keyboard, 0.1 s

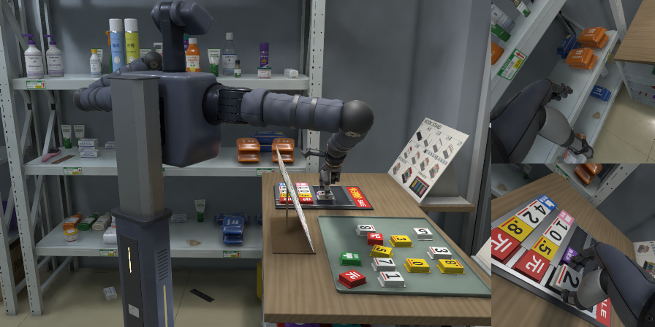R 292 514 1517, 0 100 0, 4 0 100, 38, tips 14 20 124, 23 73 125, 7 73 125, -10 43 56, -22 42 51. L -288 242 1819, 0 100 0, -58 0 -81, 96, tips 15 12 123, 21 -106 124, 4 -106 125, -12 -107 122, -28 -104 102. Base. Camera 571, 0 26 97, 100 0 0

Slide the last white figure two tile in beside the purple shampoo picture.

R> f7 i1 j2 x15
